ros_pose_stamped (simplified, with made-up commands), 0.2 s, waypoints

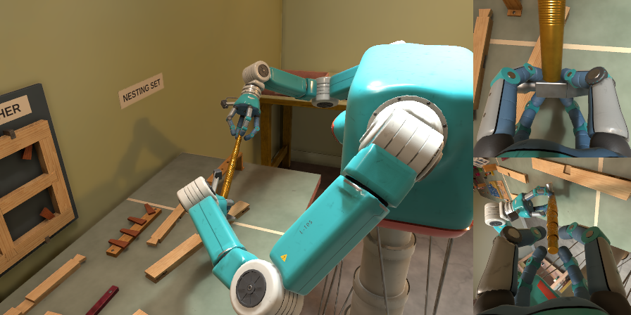R 444 -95 1043, -1 75 -66, -83 -37 -42, 25, tips 0 -19 123, 19 0 123, 0 19 123, -19 0 123. L 440 97 881, 10 -68 -73, -69 -57 44, 28, tips 0 21 122, 21 0 121, 0 -21 121, -21 0 121. Base. Camera 70 853 1482, 34 -83 -45, -93 -36 -4
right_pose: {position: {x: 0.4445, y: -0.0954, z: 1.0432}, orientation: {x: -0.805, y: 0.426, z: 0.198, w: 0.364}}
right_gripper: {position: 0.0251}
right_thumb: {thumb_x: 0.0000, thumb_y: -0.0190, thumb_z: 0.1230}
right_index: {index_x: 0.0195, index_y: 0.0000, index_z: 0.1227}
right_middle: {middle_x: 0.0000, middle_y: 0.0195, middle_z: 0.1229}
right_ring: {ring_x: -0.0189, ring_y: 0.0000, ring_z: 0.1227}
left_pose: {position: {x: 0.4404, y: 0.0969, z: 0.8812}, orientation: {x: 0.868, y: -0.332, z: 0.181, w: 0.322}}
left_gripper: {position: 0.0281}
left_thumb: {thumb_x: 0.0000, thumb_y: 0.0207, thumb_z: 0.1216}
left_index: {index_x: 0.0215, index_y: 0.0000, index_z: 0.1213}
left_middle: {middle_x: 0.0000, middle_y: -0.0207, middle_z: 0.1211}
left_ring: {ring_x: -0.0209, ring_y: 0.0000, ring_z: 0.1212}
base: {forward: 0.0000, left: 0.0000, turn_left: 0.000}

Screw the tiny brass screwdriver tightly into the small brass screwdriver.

right_pose: {position: {x: 0.4444, y: -0.0964, z: 1.0438}, orientation: {x: -0.799, y: 0.436, z: 0.202, w: 0.362}}
right_gripper: {position: 0.0163}
right_thumb: {thumb_x: 0.0000, thumb_y: -0.0140, thumb_z: 0.1230}
right_index: {index_x: 0.0155, index_y: 0.0000, index_z: 0.1227}
right_middle: {middle_x: 0.0000, middle_y: 0.0155, middle_z: 0.1229}
right_ring: {ring_x: -0.0149, ring_y: 0.0000, ring_z: 0.1227}
left_pose: {position: {x: 0.4400, y: 0.0970, z: 0.8830}, orientation: {x: 0.866, y: -0.331, z: 0.184, w: 0.327}}
left_gripper: {position: 0.0131}
left_thumb: {thumb_x: 0.0020, thumb_y: -0.0073, thumb_z: 0.1026}
left_index: {index_x: -0.0175, index_y: 0.0080, index_z: 0.0883}
left_middle: {middle_x: 0.0100, middle_y: 0.0083, middle_z: 0.1021}
left_ring: {ring_x: 0.0102, ring_y: 0.0100, ring_z: 0.1002}
